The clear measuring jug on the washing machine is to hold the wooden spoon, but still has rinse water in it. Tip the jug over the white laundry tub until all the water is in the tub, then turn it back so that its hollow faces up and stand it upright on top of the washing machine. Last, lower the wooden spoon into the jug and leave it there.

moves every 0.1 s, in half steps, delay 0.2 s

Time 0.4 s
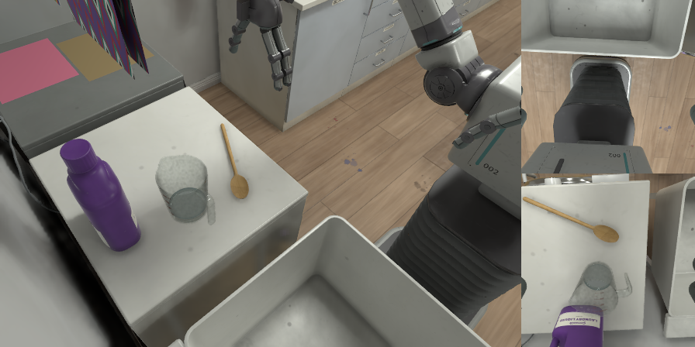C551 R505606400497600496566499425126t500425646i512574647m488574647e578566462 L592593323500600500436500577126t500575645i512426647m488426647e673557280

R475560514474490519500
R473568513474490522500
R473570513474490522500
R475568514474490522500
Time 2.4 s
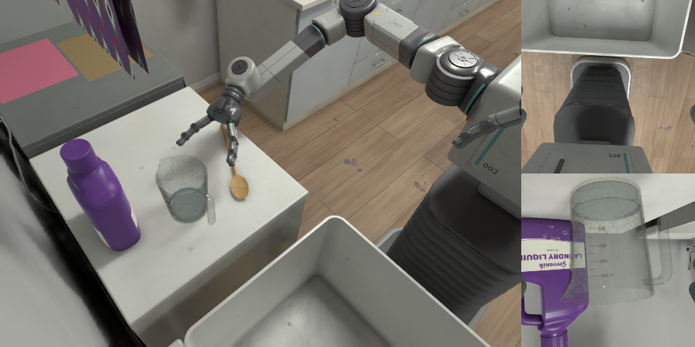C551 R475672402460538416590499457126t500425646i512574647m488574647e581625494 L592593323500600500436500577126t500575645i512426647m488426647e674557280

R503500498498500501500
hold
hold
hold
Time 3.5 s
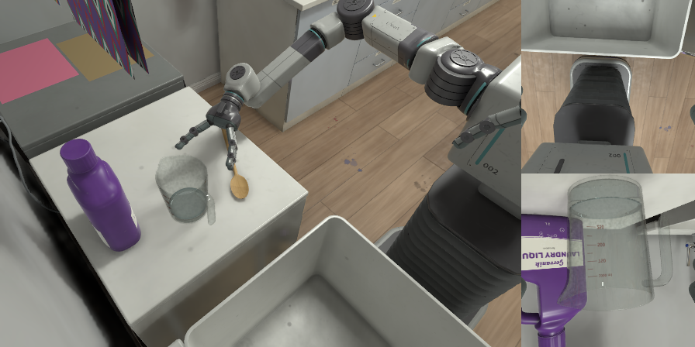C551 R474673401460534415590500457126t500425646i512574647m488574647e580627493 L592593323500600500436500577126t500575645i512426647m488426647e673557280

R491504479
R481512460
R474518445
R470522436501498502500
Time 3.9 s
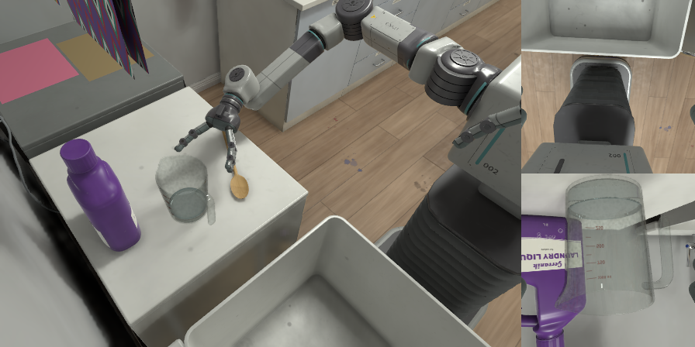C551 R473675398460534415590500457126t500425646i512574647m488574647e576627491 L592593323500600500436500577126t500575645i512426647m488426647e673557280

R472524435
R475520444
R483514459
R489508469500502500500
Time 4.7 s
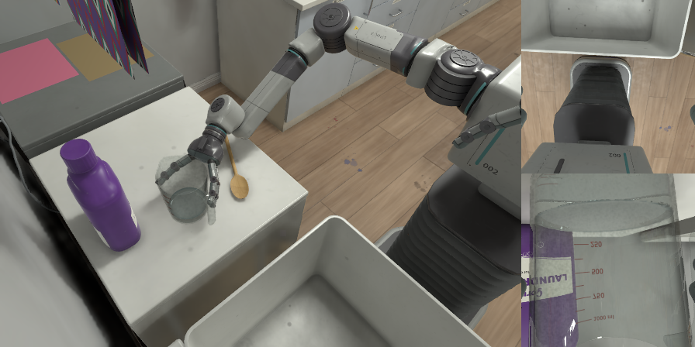C551 R463683378460534415591500458126t500425646i512574647m488574647e561629478 L592593323500600500436500577126t500575645i512426647m488426647e674557280

R504496499t500503500i500497500m500498500
Rt500508500i500492500m500492500
Rt500512500i500488500m500488500
Rt500511500i500489500m500489500
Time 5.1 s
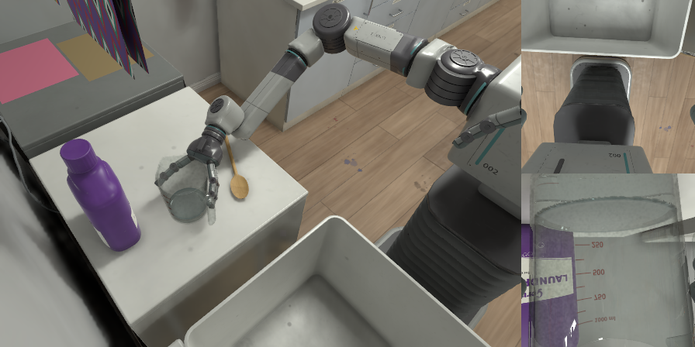C551 R463683378460534415591500458126t500427646i512572647m488572647e561629478 L592593323500600500436500577126t500575645i512426647m488426647e674557280

Rt500508500i500489500m500490500
Rt500500501i500499500m500498500
Rt500509503i500492502m500491502
Rt500521504i500485503m500484503
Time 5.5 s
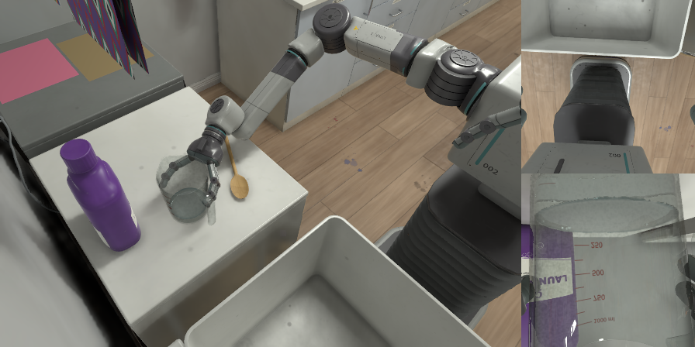C551 R463683378460534415591500458108t500436645i512561647m488561647e561629478 L592593323500600500436500577126t500575645i512426647m488426647e674557280

Rt500525504i500481503m500481503
Rt500525502i500477502m500476502
Rt500524501i500476501
Ri500475501m500474501
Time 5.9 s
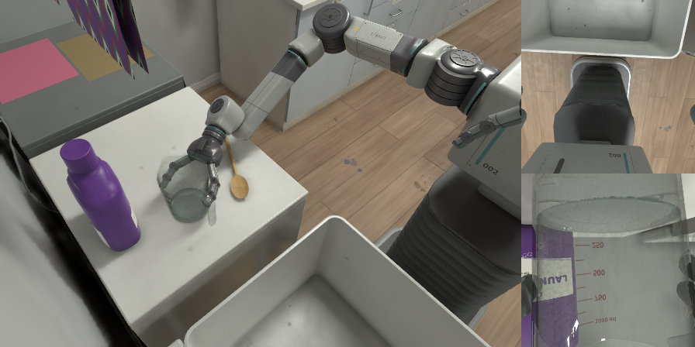C551 R463683378460534415591500458107t500439647i512562647m488563647e561629478 L592593323500600500436500577126t500575645i512426647m488426647e674557280

Rt500522501
hold
R503494501
hold
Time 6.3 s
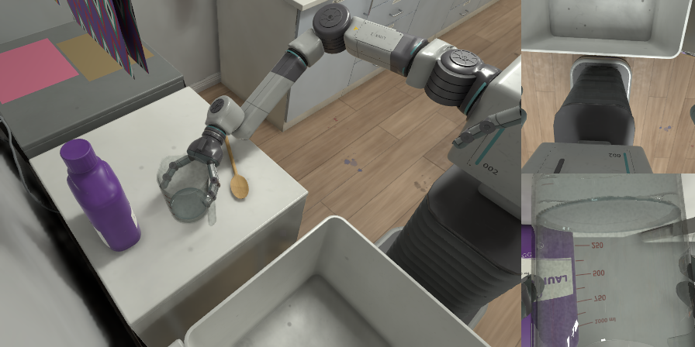C551 R463683378460534415591500458105t500439646i512561647m488562647e561629478 L592593323500600500436500577126t500575645i512426647m488426647e674557280

R502492499
R503482498
R507470496
R508458495
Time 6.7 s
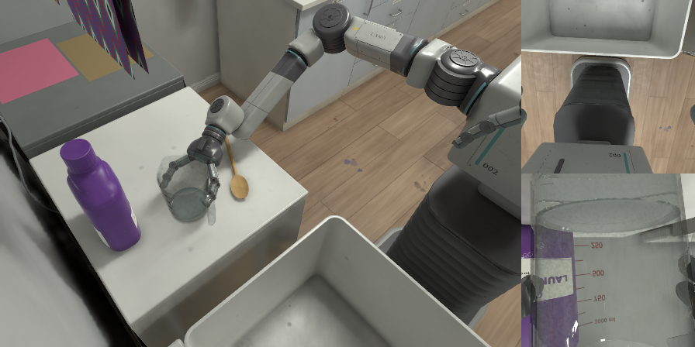C551 R463683378460534415591500458105t500439646i512561647m488562647e561629479 L592593323500600500436500577126t500575645i512426647m488426647e674557280

R510450493
R508458495
R507470496
R504484499
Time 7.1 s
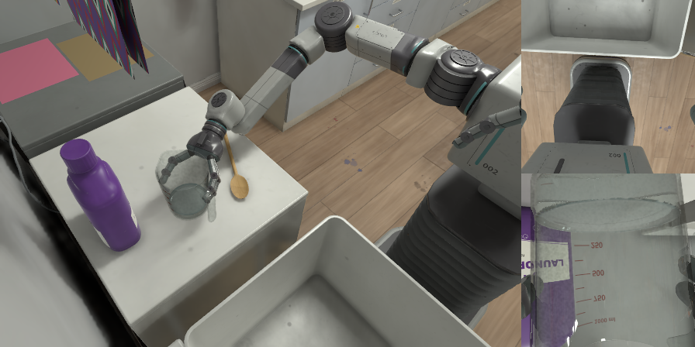C551 R464675377460534415591500458105t500439646i512561647m488562647e563628480 L592593323500600500436500577126t500575645i512426647m488426647e674557280

hold
R503494501
hold
R506494498
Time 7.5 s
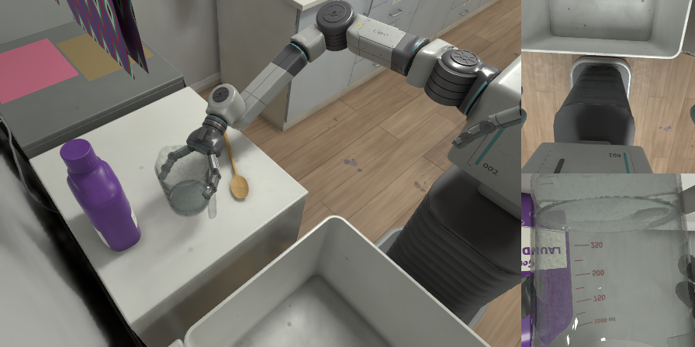C551 R464673377460534415591500458105t500439646i512561647m488562647e563628481 L592593323500600500436500577126t500575645i512426647m488426647e674557280

R516494492501498497500
R528494484500496493500
R546492472498494487500
R566490459500490481500
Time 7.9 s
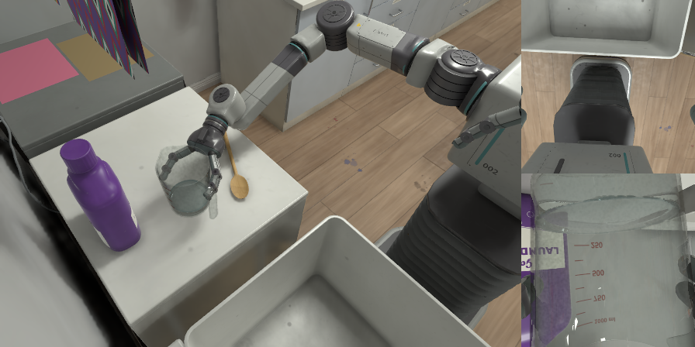C551 R466672376461535415591500458105t500439646i512561647m488562647e564628481 L592593323500600500436500577126t500575645i512426647m488426647e674557280

R583490448499488477500
R591490443500488474500
R592490440499486472500
R592490440499486472500
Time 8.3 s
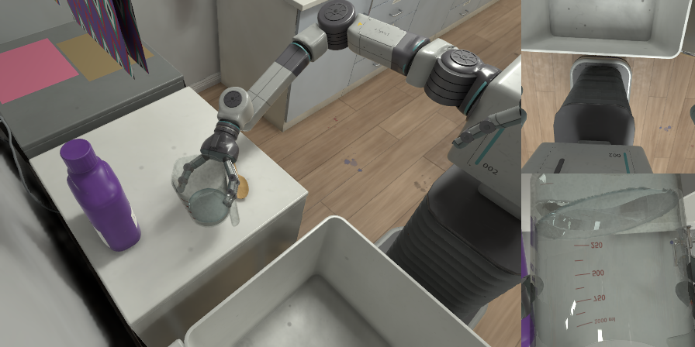C551 R481672366473539412592484465105t500439646i512561647m488562647e564628482 L592593323500600500436500577126t500575645i512426647m488426647e674557280

R596492439500486471500
R593492441500486471500
R596490439499486472500
R592490440500486474500
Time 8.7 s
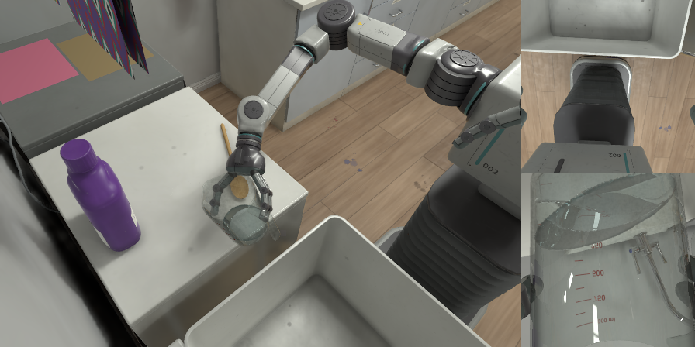C551 R499671354489543410591468473105t500439646i512561647m488562647e563627481 L592593323500600500436500577126t500575645i512426647m488426647e674557280

R595490438499486472500e472496473
R593492441499488472500e471490471
R593490441499488472500e471492466
R591494443501486473500i500478501m500477502e469500460
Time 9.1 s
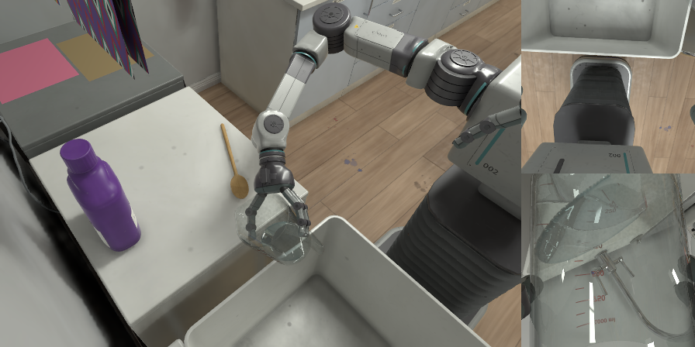C551 R523670339509542410583446483105t500439646i512561647m488561647e558627475 L592593323500600500436500577126t500575645i512426647m488426647e674557280

R592492440500486471500e467500457
R592490440501486468500e465498451
R578492444502488467500
R563490449503488465500
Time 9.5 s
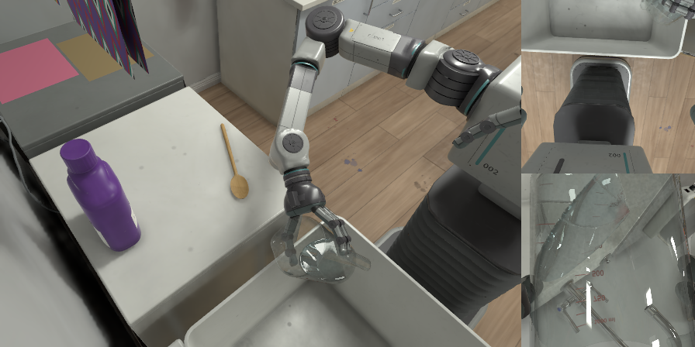C551 R543669326527539412570430491105t500439645i512561647m488562647e551626466 L592593323500600500436500577126t500575645i512426647m488426647e673558280

R540492462506490465500
R524492470509490463500
R507490478510492465500
R498492482510494465500
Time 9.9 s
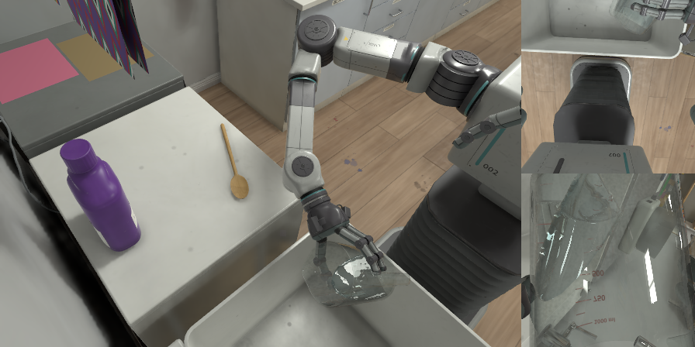C551 R555668316544533416550414493105t500439645i512561647m488562647e545627455 L592593323500600500436500577126t500575645i512426647m488426647e673557280

R491492487513494465500
R490492488513494465500
R488490486512494463500
R488492486512494463500
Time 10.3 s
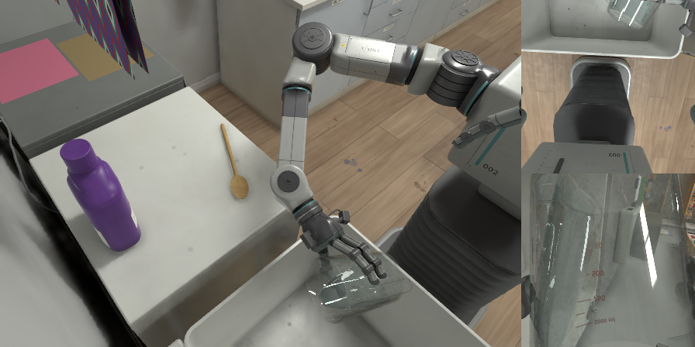C551 R554667313557526422525404486105t500439645i512561647m488562647e542627447 L592593323500600500436500577126t500575645i512426647m488426647e673557280

R491492487511494466500
R491492487513494465500
R491494487513494465500
R490494488513494465500e492504455
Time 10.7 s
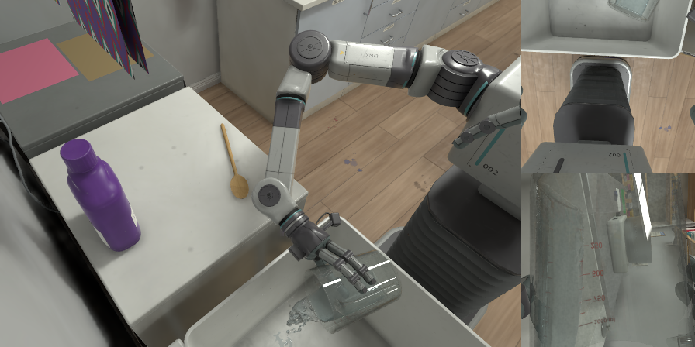C551 R551666310566516427499403478105t500439645i512561647m488562647e540628439 L592593323500600500436500577126t500575645i512426647m488426647e673557280

R491494487511496466500e493504457
R492492488509496470500
R496496491508496476500
R497494492507498481500
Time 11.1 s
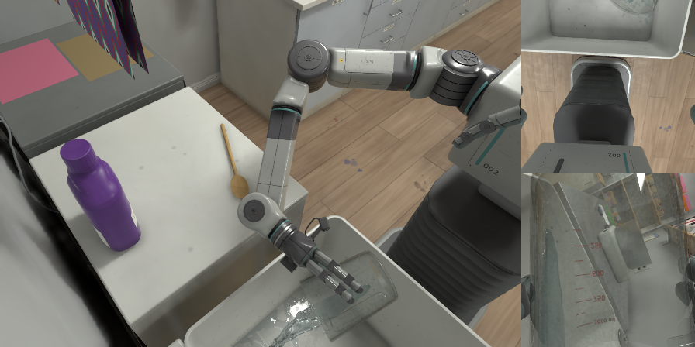C551 R549665307572505431475409468105t500439645i512561647m488562647e539629431 L592593323500600500436500577126t500575645i512426647m488426647e674557280

R499494496506498487500
R499496498502498492500
R502496499
hold
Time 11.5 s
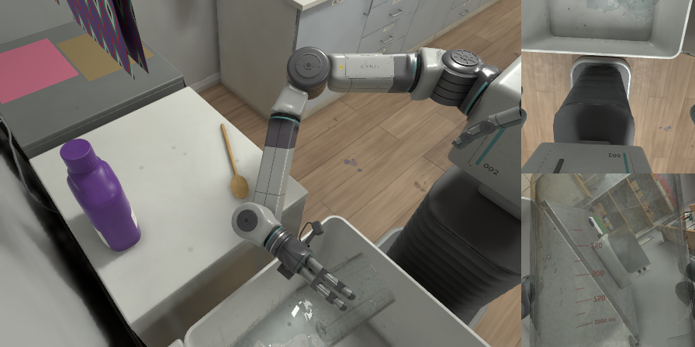C551 R548664306574498432464414463105t500439645i512561647m488562647e538631428 L592593323500600500436500577126t500575645i512426647m488426647e674557280

hold
hold
hold
hold
